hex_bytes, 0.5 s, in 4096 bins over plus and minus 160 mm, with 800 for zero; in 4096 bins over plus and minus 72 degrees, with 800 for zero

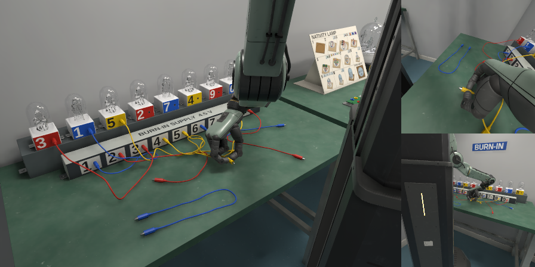R 88 531 719, 16 94 -31, -89 0 -46, 0, tips 23 42 128, 25 65 130, 8 53 76, -13 50 68. Base. Camera 554, 0 51 86, 100 0 0

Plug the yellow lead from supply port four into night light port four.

6F87685956E87F7AFFFEB80783F7CF8147C27CB80080C7F77F38087F3800800800
